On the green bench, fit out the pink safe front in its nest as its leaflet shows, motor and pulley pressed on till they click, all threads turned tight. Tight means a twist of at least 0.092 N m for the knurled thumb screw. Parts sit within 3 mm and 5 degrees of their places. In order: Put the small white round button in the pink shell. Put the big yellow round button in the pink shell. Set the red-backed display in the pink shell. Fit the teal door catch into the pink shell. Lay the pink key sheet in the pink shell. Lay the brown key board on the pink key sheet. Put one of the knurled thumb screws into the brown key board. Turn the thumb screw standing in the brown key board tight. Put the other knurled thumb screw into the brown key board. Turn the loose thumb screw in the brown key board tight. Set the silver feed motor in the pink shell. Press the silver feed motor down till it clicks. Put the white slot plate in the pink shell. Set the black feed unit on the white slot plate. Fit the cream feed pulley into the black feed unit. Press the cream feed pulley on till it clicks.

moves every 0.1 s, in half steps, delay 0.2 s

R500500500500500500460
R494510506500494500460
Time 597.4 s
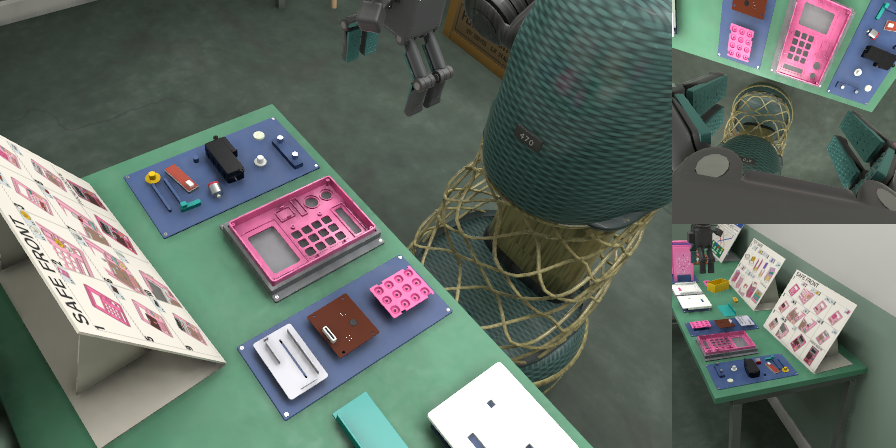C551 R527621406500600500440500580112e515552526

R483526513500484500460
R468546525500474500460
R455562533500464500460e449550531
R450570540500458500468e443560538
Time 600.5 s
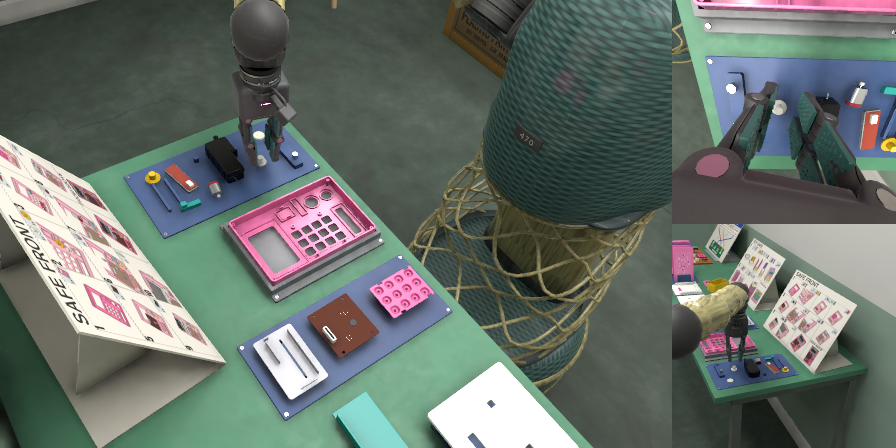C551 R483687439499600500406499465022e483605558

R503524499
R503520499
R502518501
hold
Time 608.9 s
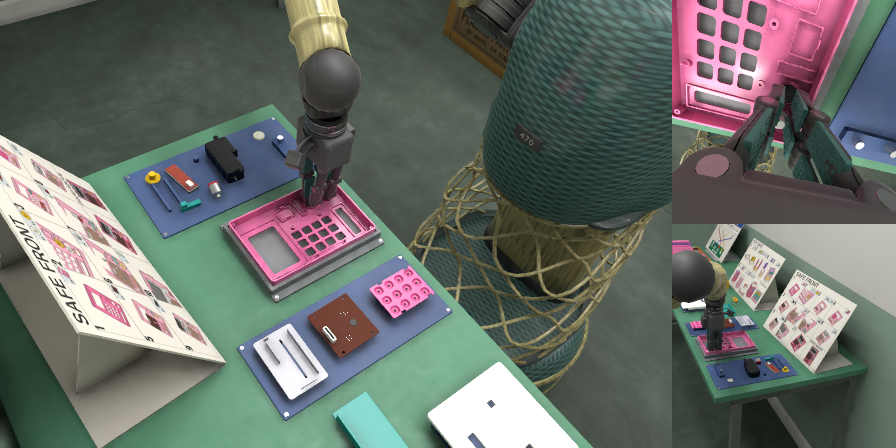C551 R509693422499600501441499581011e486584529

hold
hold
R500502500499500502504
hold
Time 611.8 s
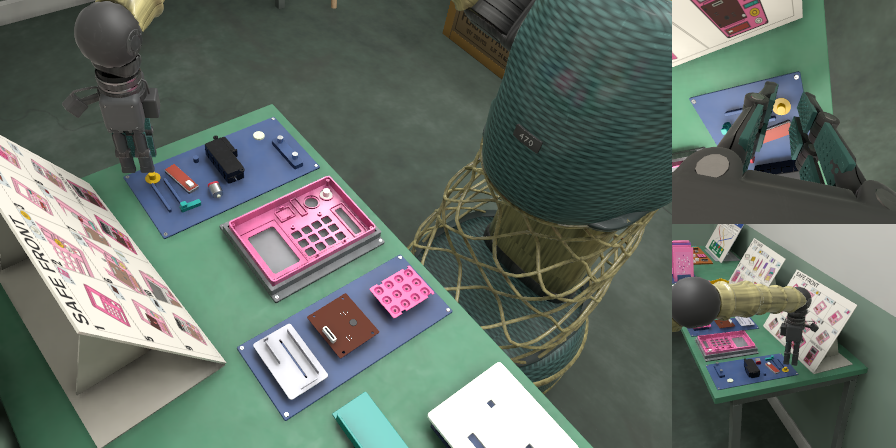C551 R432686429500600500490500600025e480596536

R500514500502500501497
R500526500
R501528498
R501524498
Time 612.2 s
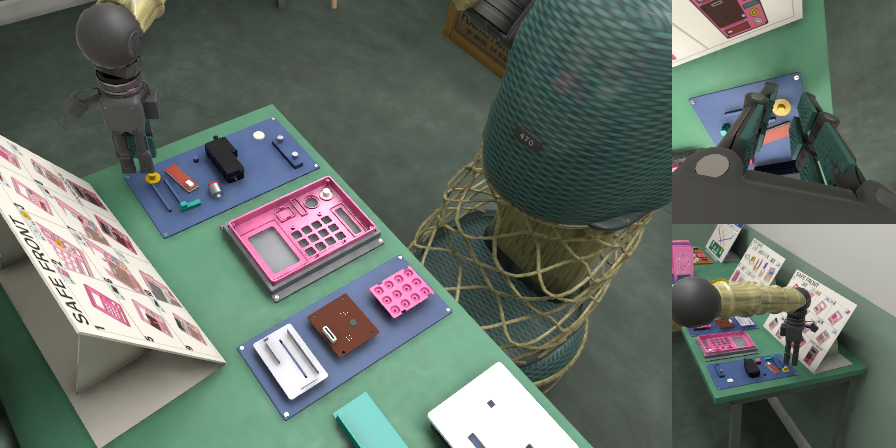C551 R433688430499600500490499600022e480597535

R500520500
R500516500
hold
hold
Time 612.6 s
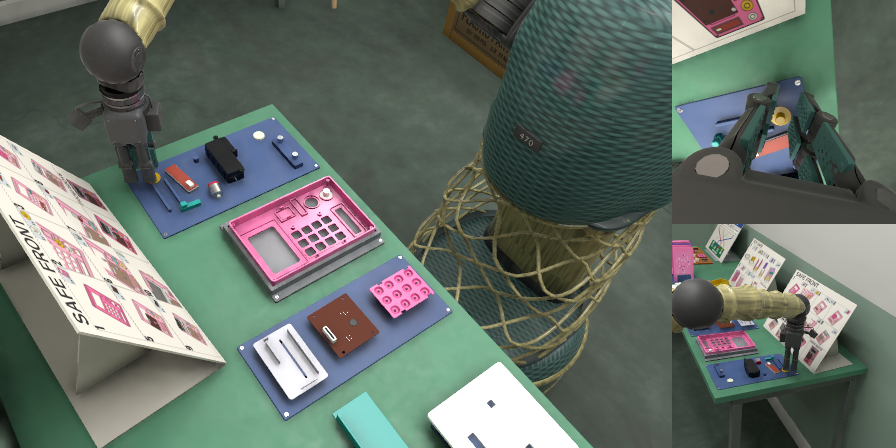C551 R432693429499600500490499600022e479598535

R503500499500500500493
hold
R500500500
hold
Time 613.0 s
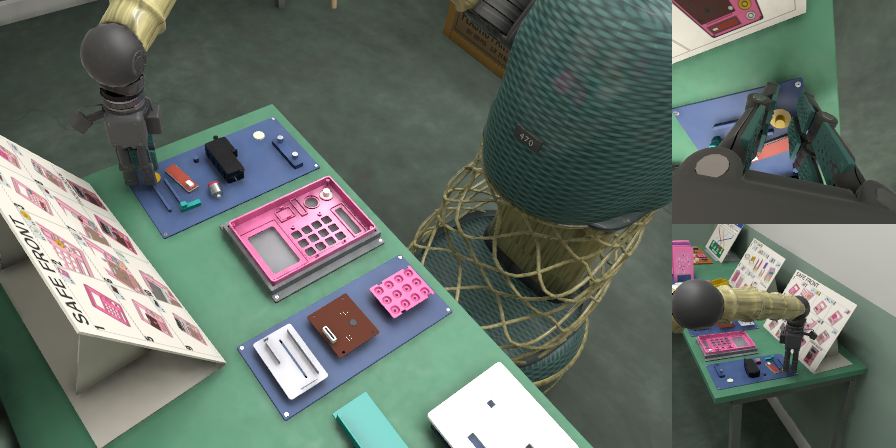C551 R433694429499600500490500600019e479598534

R500498500500500500494
hold
hold
R503500499
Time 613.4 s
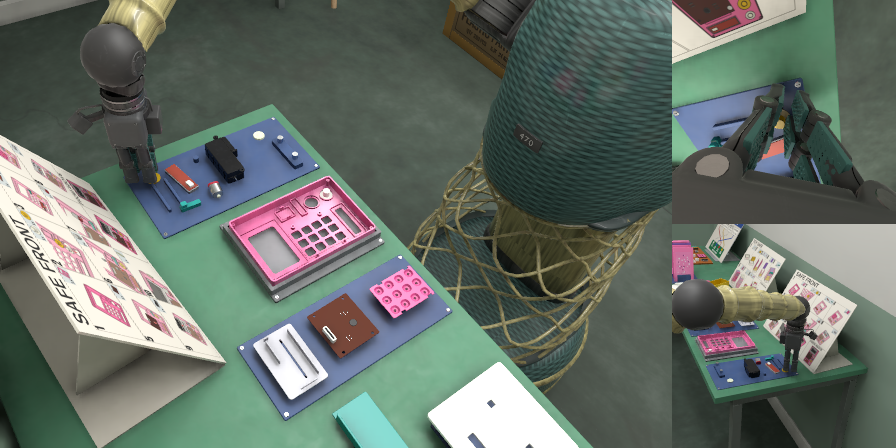C551 R432694429499600500490500600011e479598535

R503500499500500500497
hold
hold
R500486500e501500504
R503470499e504494508
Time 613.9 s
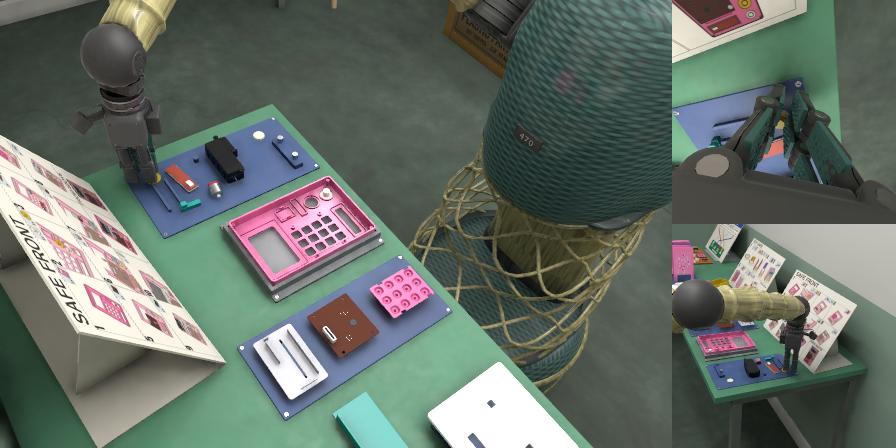C551 R432694429499600500490500600011e479598534

R514456496500496500500e508484507
R532452494500494500500e512478508
R561466487500488500500e513478511
R590486484502480501500e511482510
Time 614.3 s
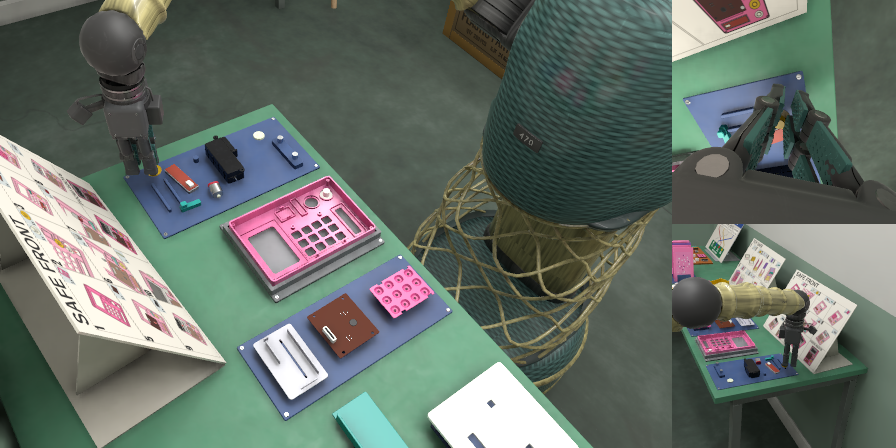C551 R435686429499600500488500599011e481595536

R601494481502478501500e510484508
R606496481500478500500
R606498479498476499500
R604498478501476498500e508484494
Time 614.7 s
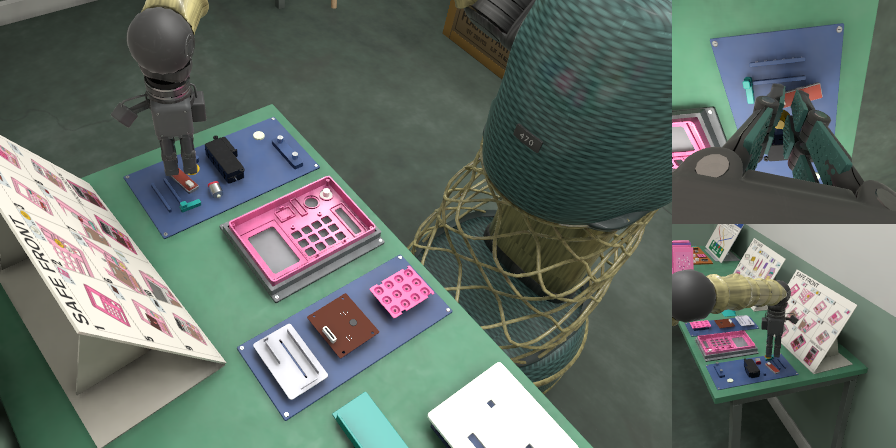C551 R456684425498600501473499596011e483591538

R606498479501478498500e506486489
R604498478501478498500e507484485
R606496479501478498500e506482481
R604498480501478498500
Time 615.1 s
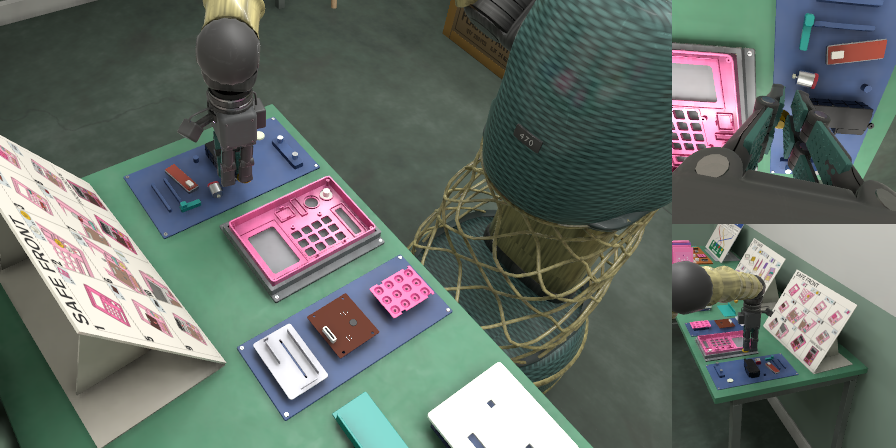C551 R479683421499600500457499590011e485587536

R595504481499480497500
R581514485499482497500
R552526490501488498500e495502477
R525532494e489512482
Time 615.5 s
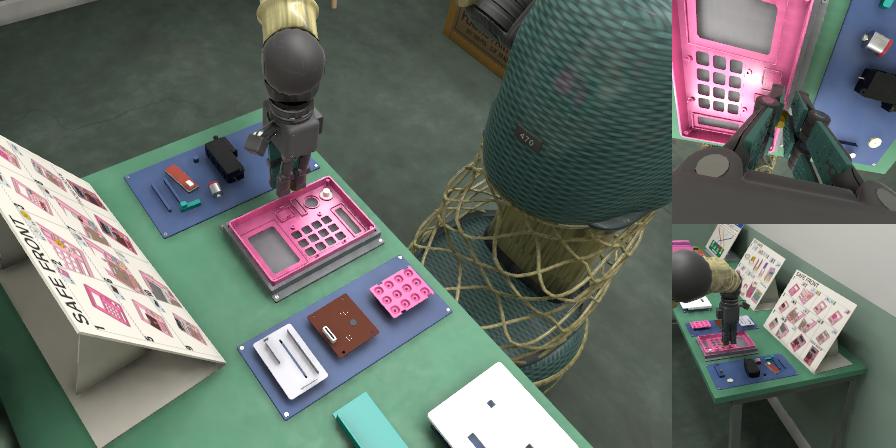C551 R501685418499600500443499582011e487583530

R507522498
hold
hold
hold
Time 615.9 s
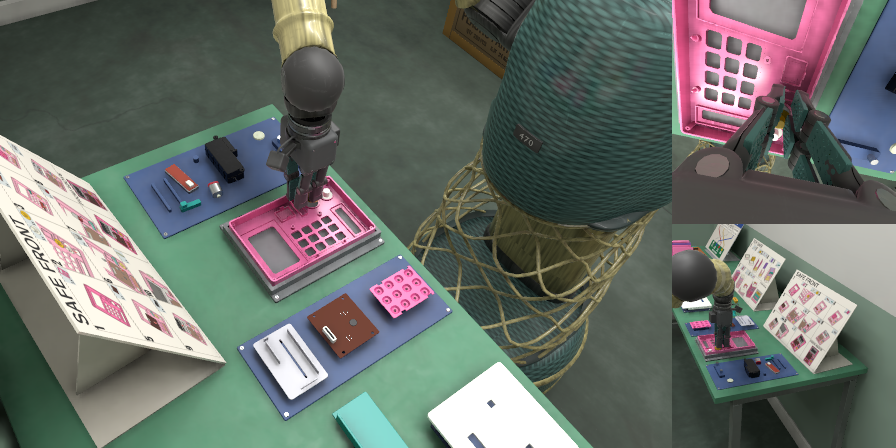C551 R503689418500600500442499581011e486585528

hold
hold
R501506498500498500500
R499510497
R498512499
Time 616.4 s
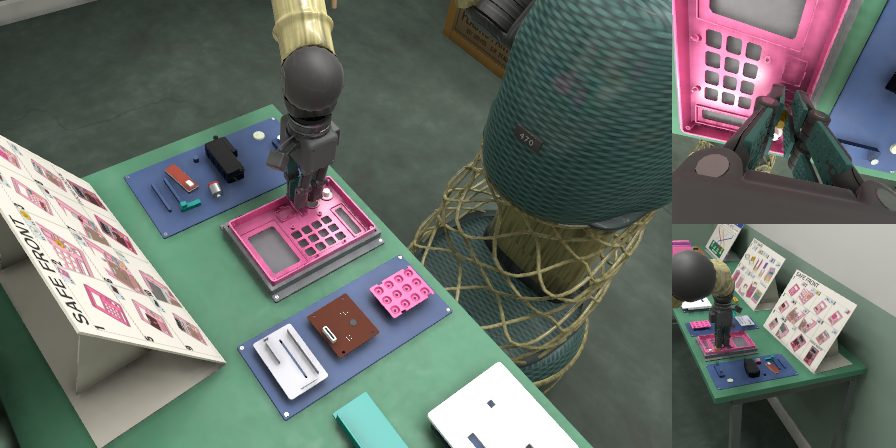C551 R503689418500600500442500581011e486585528

R500510500
R501510498
R501510498
R500508500
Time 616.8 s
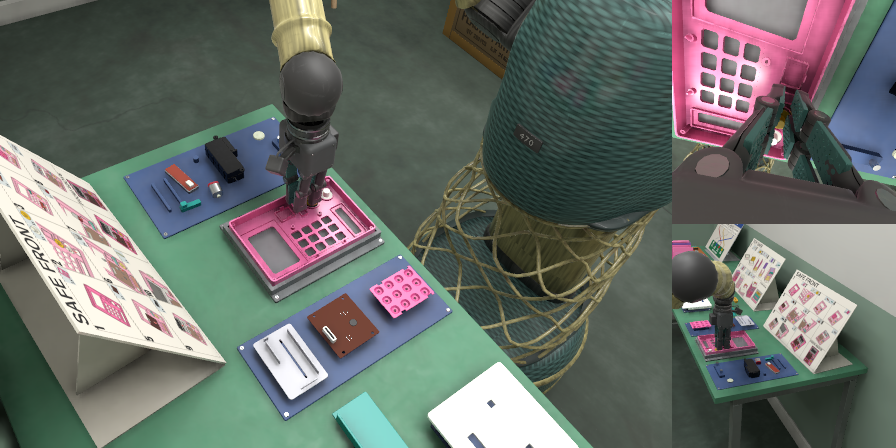C551 R502691417500600500441500581011e485585527

R500508500
hold
hold
hold
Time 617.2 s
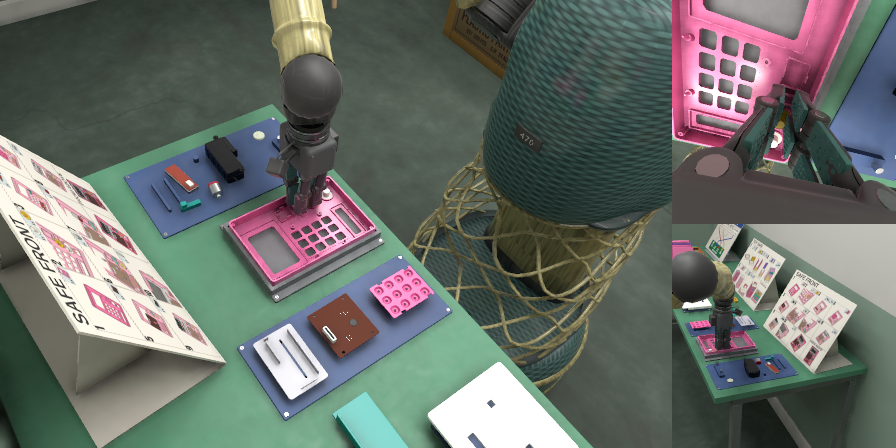C551 R503692417500600500441500581011e485586526

R500500500
R500494500
hold
hold
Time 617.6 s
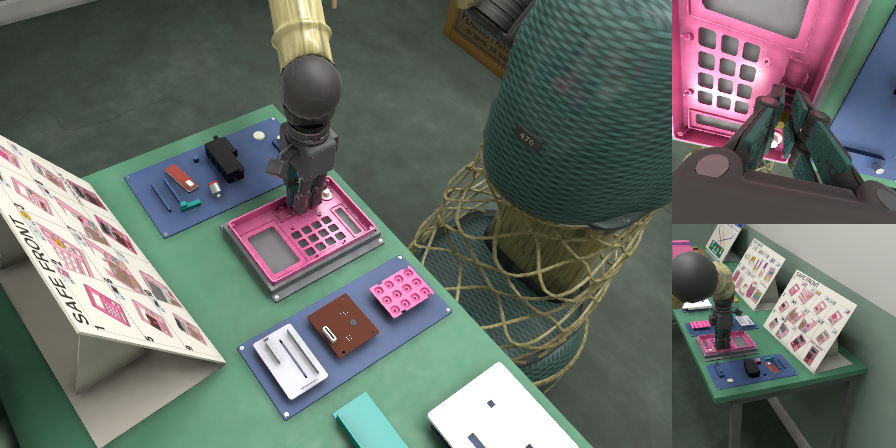C551 R502692417500600500441500581011e485585527

R502504501
R502508501
R502506501
R500506500
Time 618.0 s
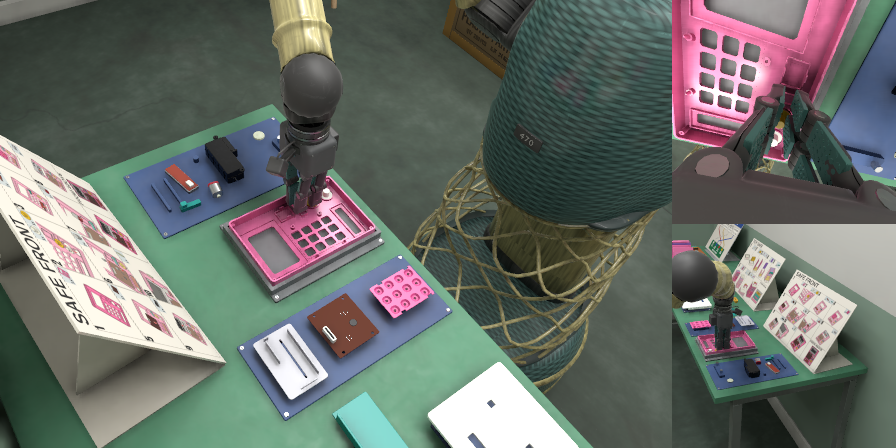C551 R503692417500600500441500581011e485585526

hold
hold
R500500500
R500494500e499504504
hold
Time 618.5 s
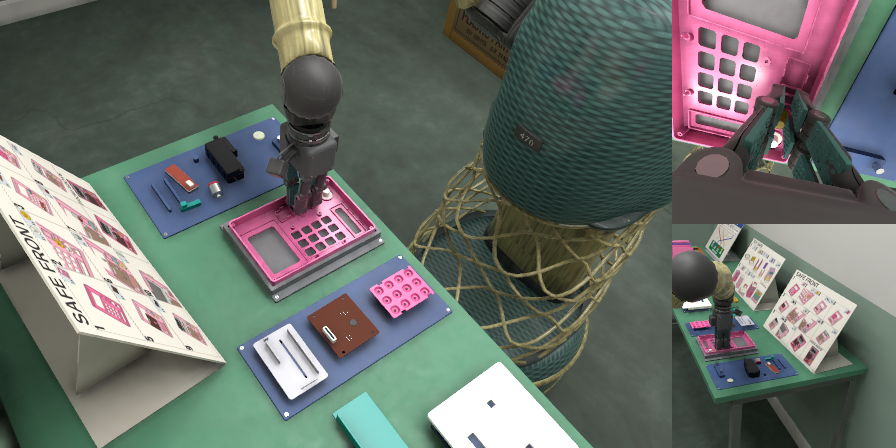C551 R503692417500600500441500581011e485585526

R500498500
R500502500
R500506500
R500506500
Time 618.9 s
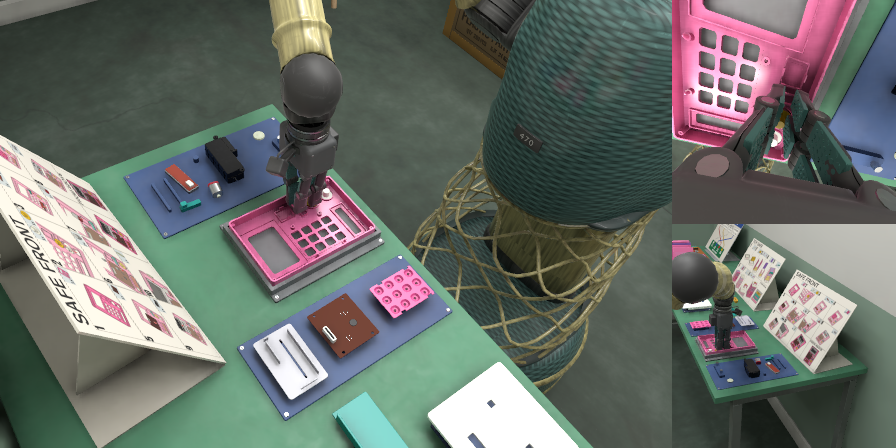C551 R502692418500600500441500581011e485586527

R500508500
hold
hold
hold
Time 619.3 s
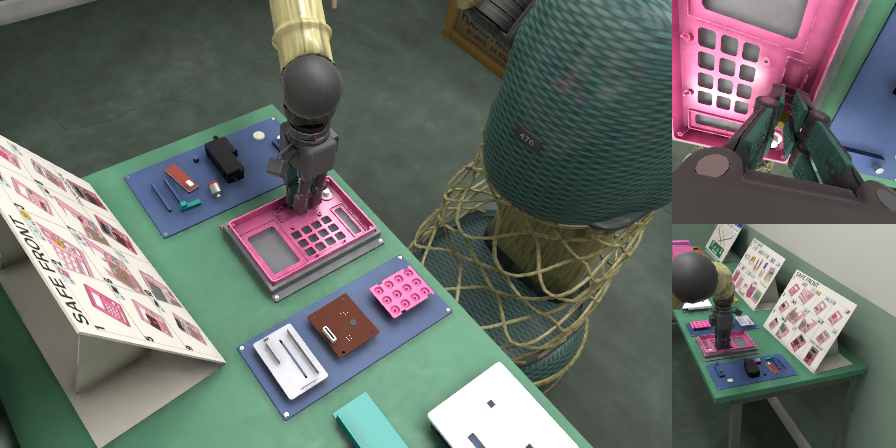C551 R502692417500600500441500581011e485586527

R500500500
R500494500
R503494499
R503498499
R503504499
R500508500
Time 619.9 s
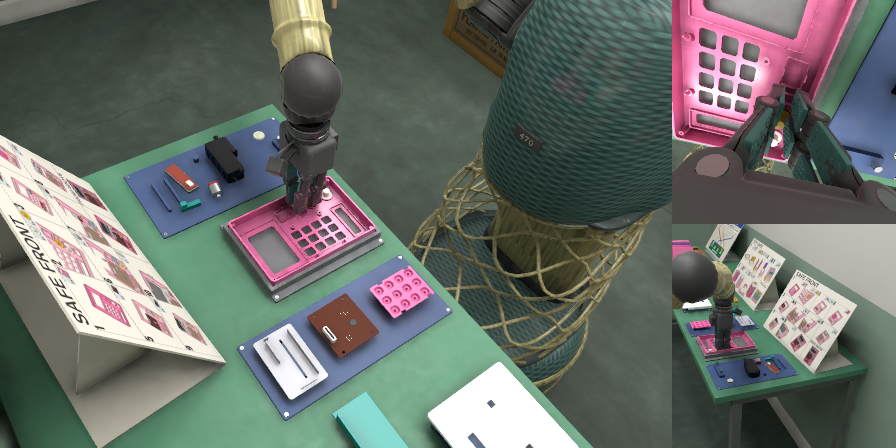C551 R503691417500600500441500581011e485585527

R500506500
R502504501
hold
hold
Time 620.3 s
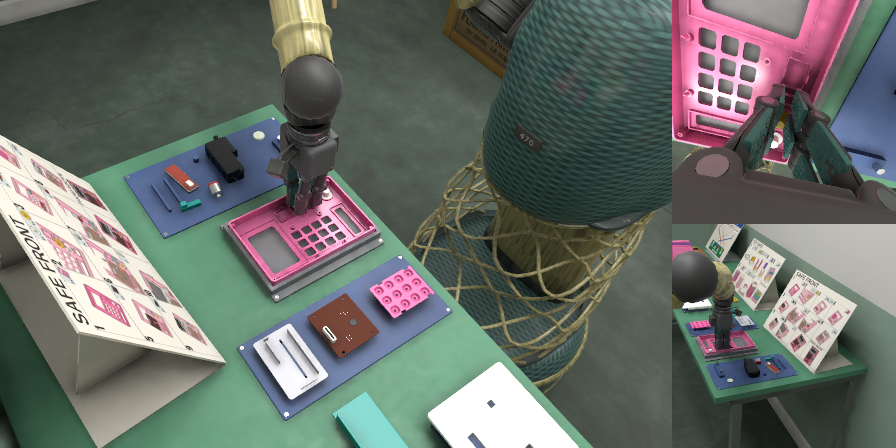C551 R503692417500600500441500581011e485586526

R500500500
R500494500
hold
R499498502501500498500
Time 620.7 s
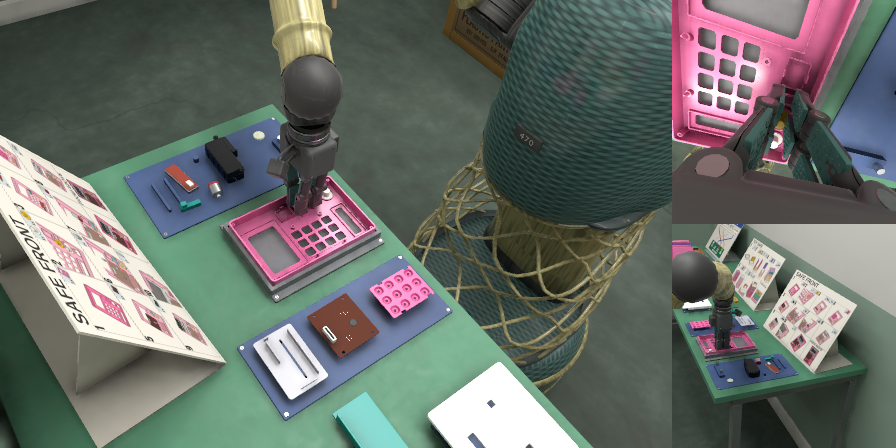C551 R503692417500600500441500581011e485585526

R499504502
R500506500
R500508500
hold
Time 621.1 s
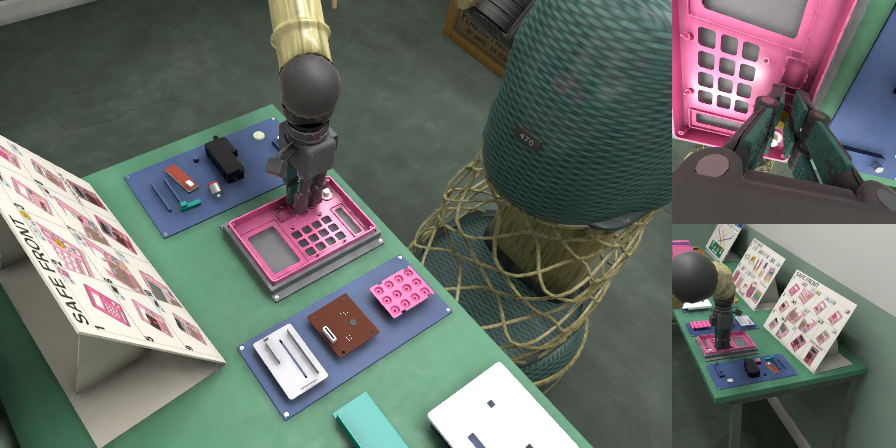C551 R503692418501600501441500581011e485586527

R502508501
hold
hold
R500500500
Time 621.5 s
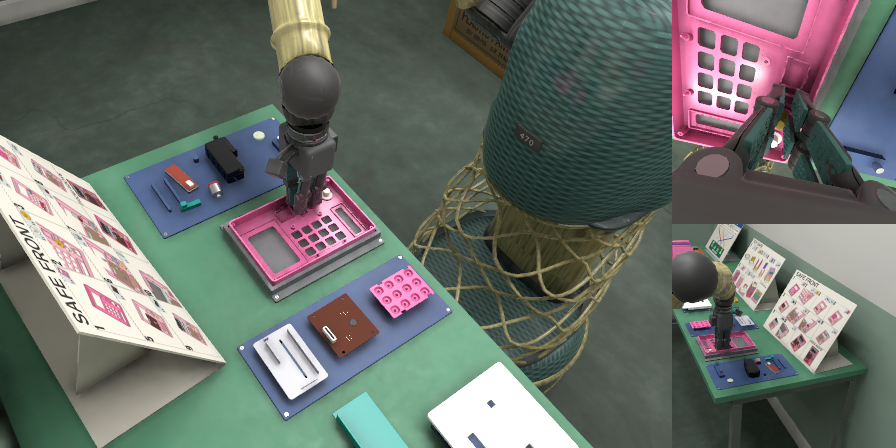C551 R503692418501600501441500581011e485586526

R500494500e499504504
R501492498
R501496496
R501504496
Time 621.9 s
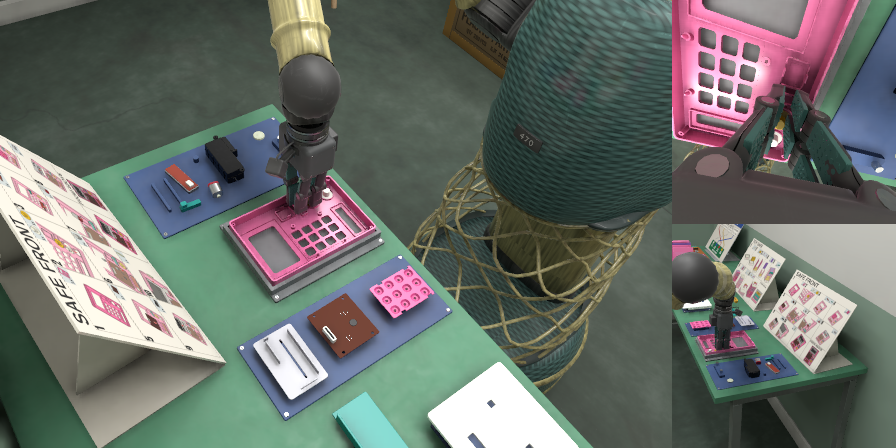C551 R503692418501600501441500581011e485586527

R501508498
R500506500
R500508500
hold
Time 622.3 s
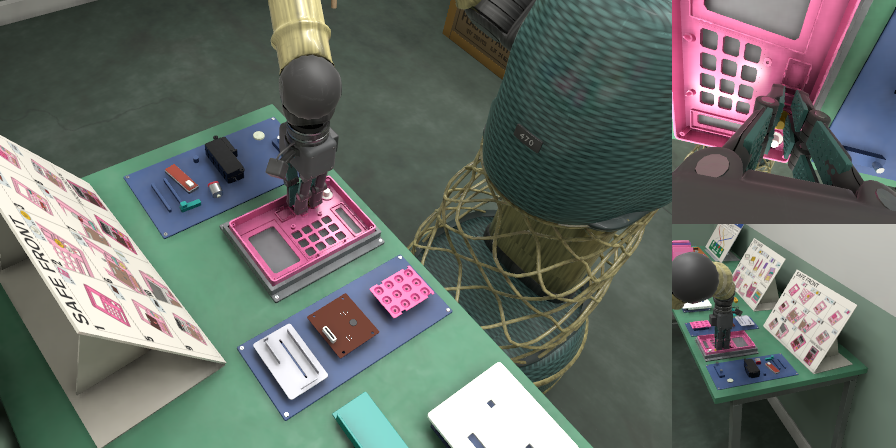C551 R503692417501600501441500581011e485586526

hold
R500504500
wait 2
R499504502
hold
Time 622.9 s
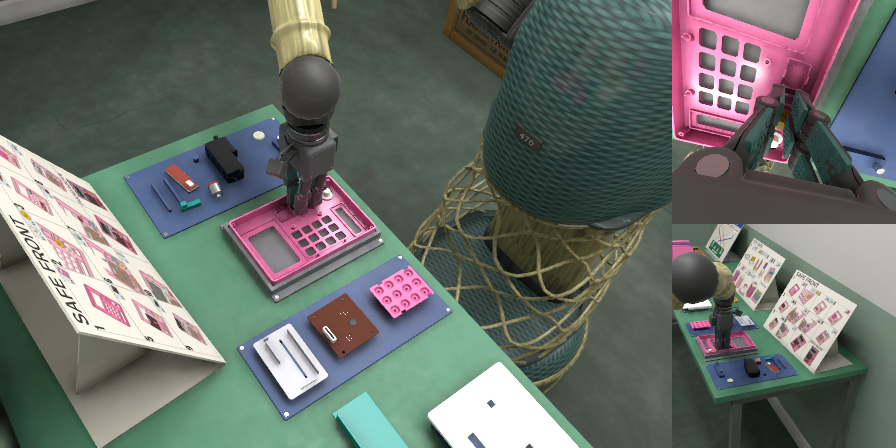C551 R503692417501600501441500581011e485586526

hold
R500504500
hold
R501502498
hold
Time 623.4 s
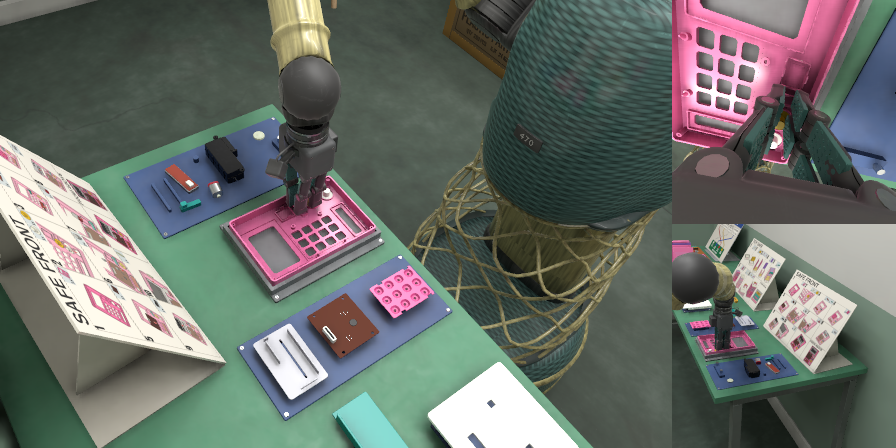C551 R503693418501600501441500581011e485586527

hold
R500502500500500500504
hold
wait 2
R500500500
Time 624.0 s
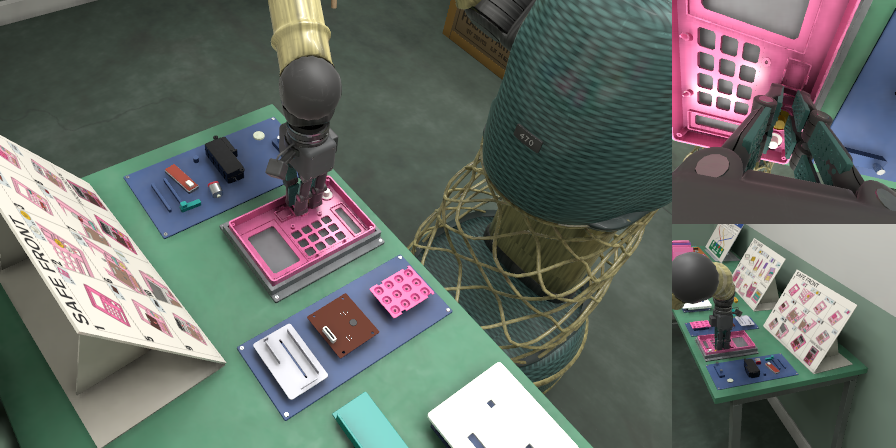C551 R503693417500600500441500581015e485586526

R500490500
R500476500
R491460501500490500500e503496516
R477458505500476500506e497508527
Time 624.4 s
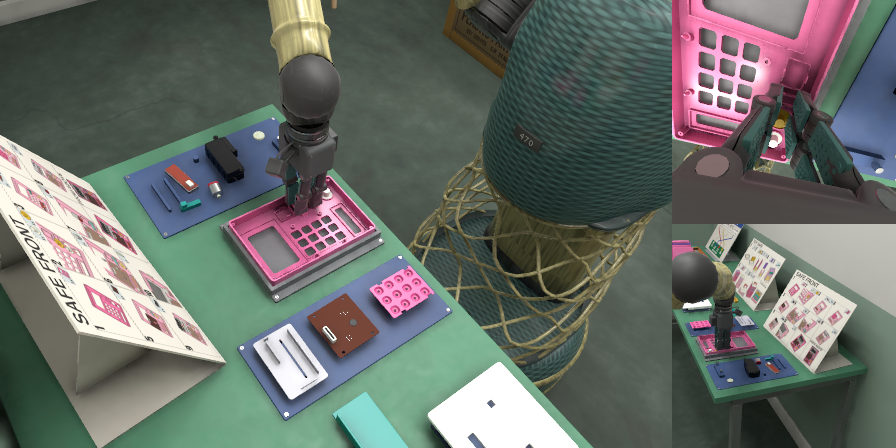C551 R502690418501600501441500581015e486585527

R447472512500450500500e490526535
R424488519500426500500e483542539
R413496519500418500500e480548540
R413498519499416502500e482546534
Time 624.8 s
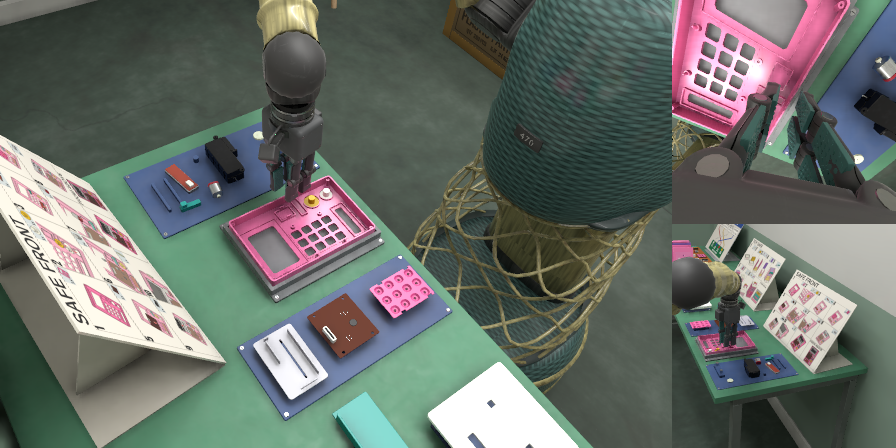C551 R492684420501600501417500555021e483590535

R415498520499416502500e485544533
R417496521499416502500e487540527
R415498520499416502500e488538523
R416498518499416502500e489536520
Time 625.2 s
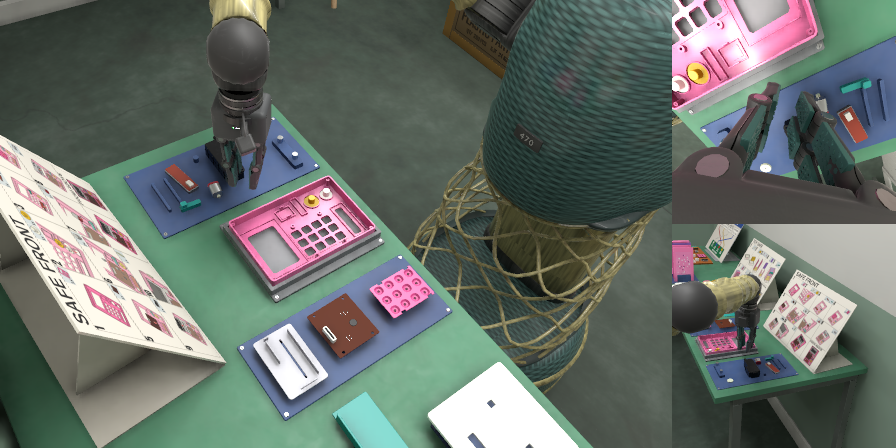C551 R473683424500600500400500496021e480600542

R418500519499418502500e490534516
R422500518501422503500e490530509
R442508514499442502500
R468522506500466500500
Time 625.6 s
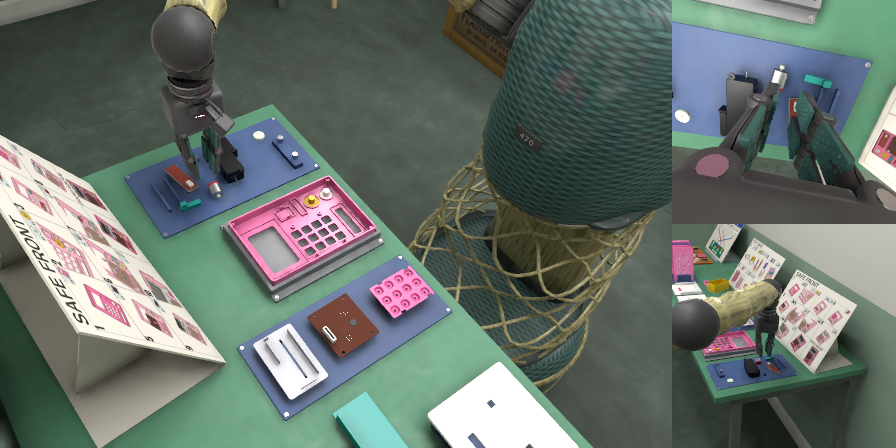C551 R453683428500600500424500435021e477607545

R489520502501486503500
R498508499501496503500
hold
hold
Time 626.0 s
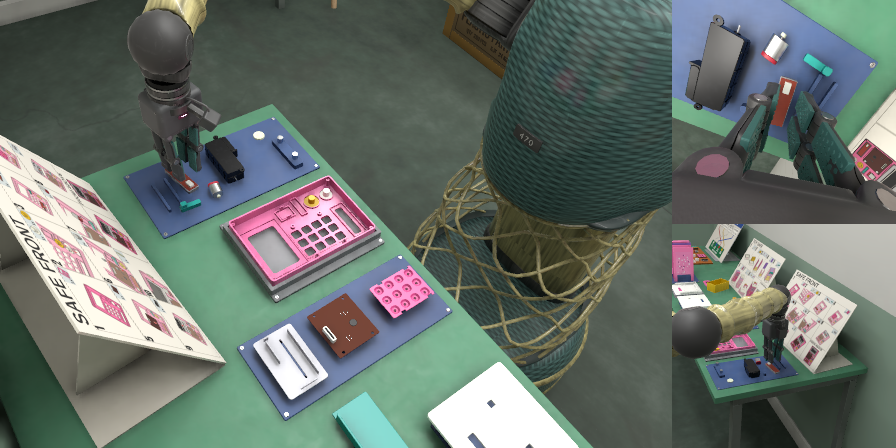C551 R450687429499600500431500428021e477610545

R501520498500500500497
R503536499
R503538499
R501526498
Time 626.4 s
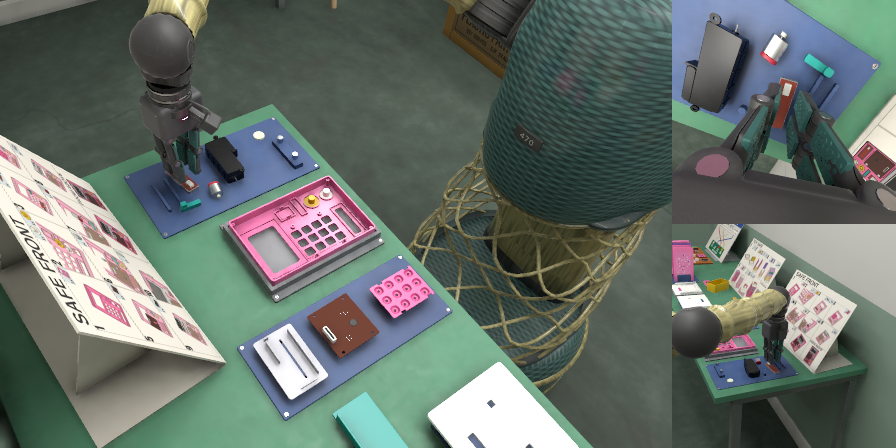C551 R450691429499600500431500428018e476611545

R501512498
hold
R502500501500500500493
hold
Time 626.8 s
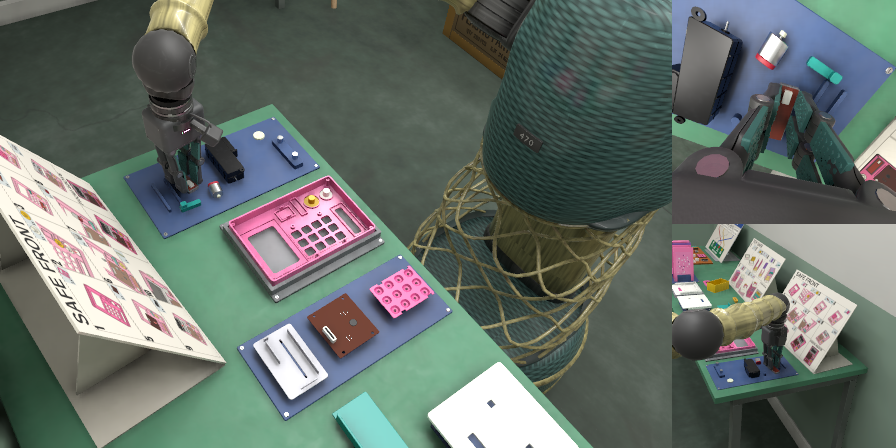C551 R450694429499600500431500428018e476612544

hold
hold
R501500498500500500495
R500500500500500500496
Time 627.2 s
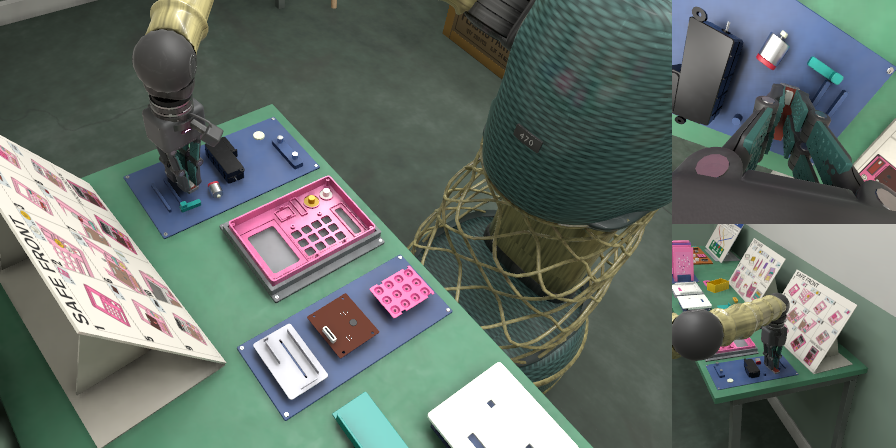C551 R450694429500600500431500428011e476612544

hold
hold
R501500498500500500497
hold
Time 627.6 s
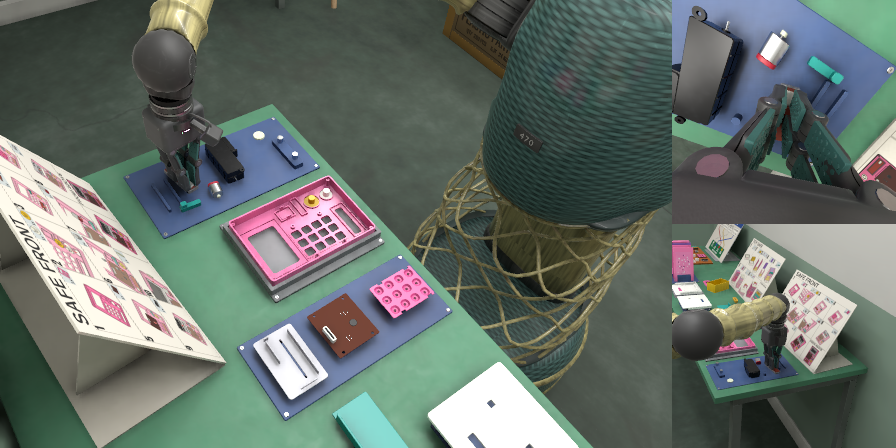C551 R450694429500600500431500428007e476612544

hold
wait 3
R502486501e501502504
R504470499e502498507
R512456496
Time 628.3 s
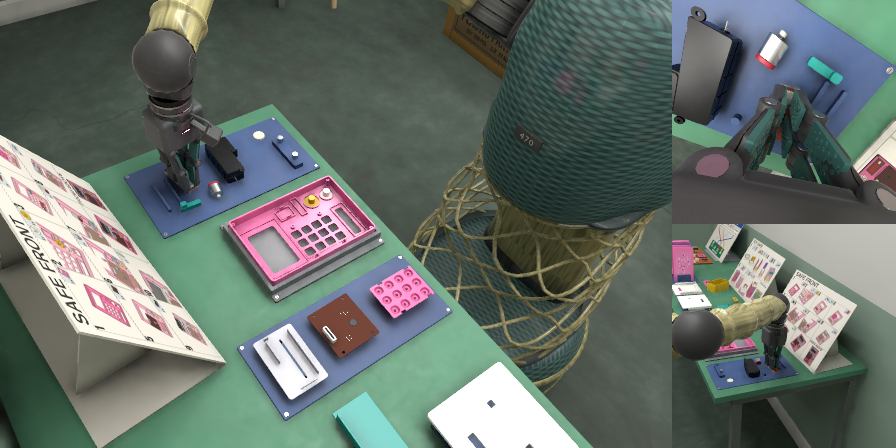C551 R450693429500600500431500428007e476612545

R529450491500502500500
R561464483500506500500
R589484473500508500500e506478487
R601498469500506500500e503482480
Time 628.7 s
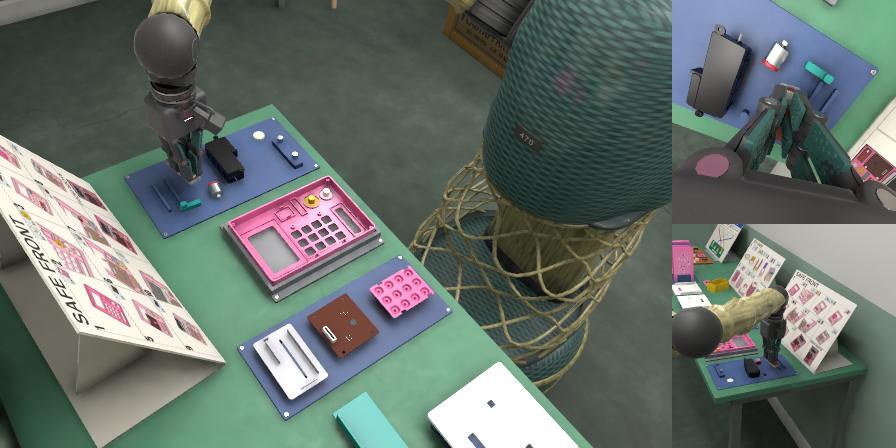C551 R455685427500600500430500429007e477608545

R603500469500506500500e503480473
R605500470500508500500e502476469
R608500469501508498500e502476463
R606500468501508498500e504474457
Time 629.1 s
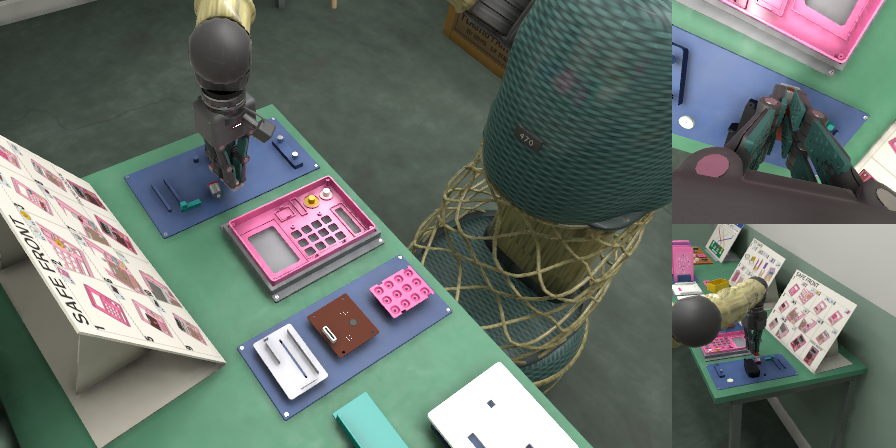C551 R477684422499600500426499432007e478603539

R605502470501508498500e505474453
R605502470500508500500e505472449
R606500468500508500500e505474442
R601500469499506497500e509472442
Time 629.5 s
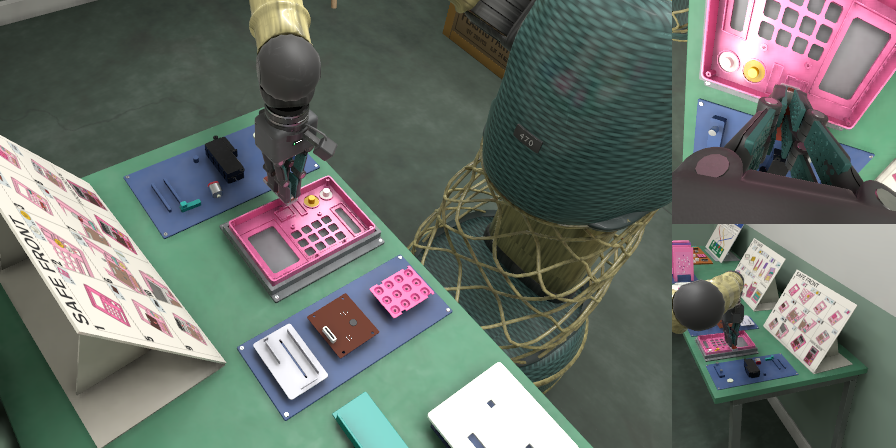C551 R503685415499600500422499438007e479597529

R590506471499506497500e510474444
R563516481e505488455
R535524489e498500470
R512518496e496506486
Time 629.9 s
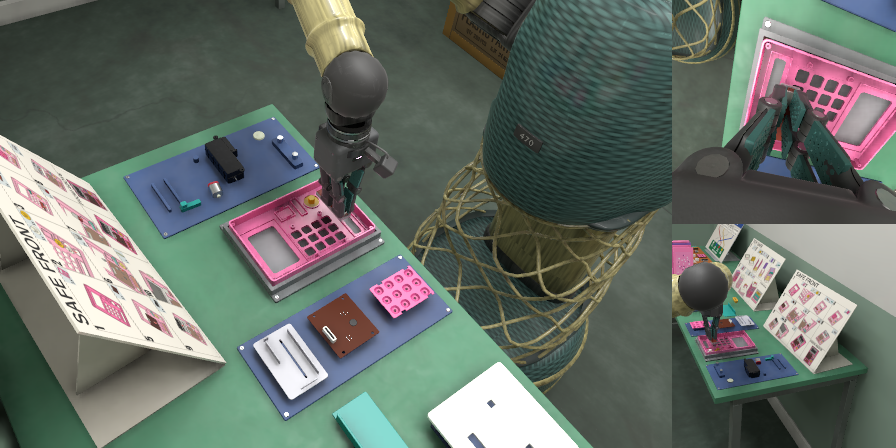C551 R522686409499600500419499441007e481591517

hold
R500500500500502500500
hold
hold
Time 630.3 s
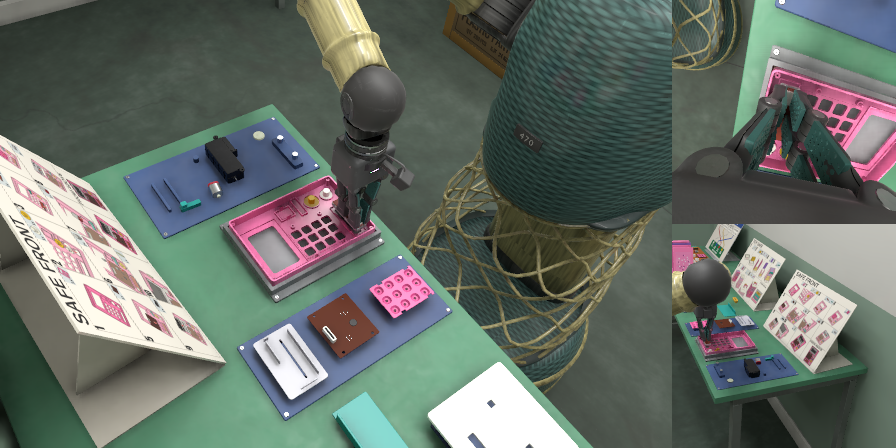C551 R523689409499600500419499441007e481592515

R500504500
R501506498
R501508498
R500510500
